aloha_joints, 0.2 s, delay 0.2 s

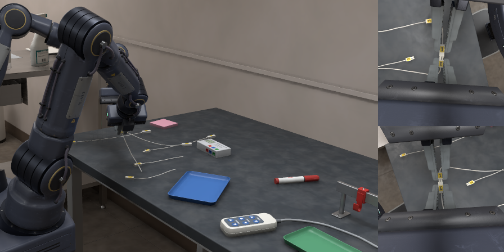R joints -11 9 -1 122 35 29 97, 425 -65 93, 36 61 -71, 87 -50 1, 9. L joints -32 37 -6 82 6 72 86, 446 -30 92, -17 -28 -94, -87 50 1, 9. Torso joints 412. Camera -554 -1197 568, 72 63 -29, 67 -74 4
[-0.559, 0.645, -0.112, 1.425, 0.098, 1.253, 1.501, 0.08, -0.190, 0.155, -0.025, 2.129, 0.607, 0.499, 1.699, 0.08, 0.412]

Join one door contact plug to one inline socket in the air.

[-0.563, 0.645, -0.107, 1.430, 0.106, 1.247, 1.505, 0.00, -0.188, 0.158, -0.022, 2.127, 0.615, 0.496, 1.691, 0.00, 0.412]
